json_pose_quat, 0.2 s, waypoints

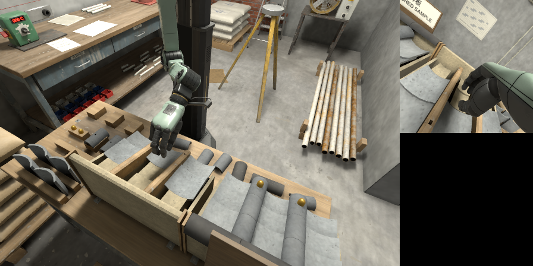R 569 390 208, 38 5 -92, 92 10 38, 29, tips 20 34 148, 31 82 150, 8 82 150, -13 49 80. Base. Camera 905 740 788, -59 -37 -72, -56 83 3
{"arm": {"position": [0.569, 0.390, 0.208], "rotation": [0.128, 0.656, 0.729, 0.148], "gripper": 0.029, "thumb": [0.020, 0.034, 0.148], "index": [0.031, 0.082, 0.150], "middle": [0.008, 0.082, 0.150], "ring": [-0.013, 0.049, 0.080]}, "base": [0.000, 0.000, 0.000]}

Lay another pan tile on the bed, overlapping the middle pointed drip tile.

{"arm": {"position": [0.587, 0.341, 0.209], "rotation": [0.115, 0.662, 0.729, 0.130], "gripper": 0.025, "thumb": [0.020, 0.032, 0.148], "index": [0.031, 0.081, 0.150], "middle": [0.008, 0.081, 0.150], "ring": [-0.013, 0.048, 0.080]}}
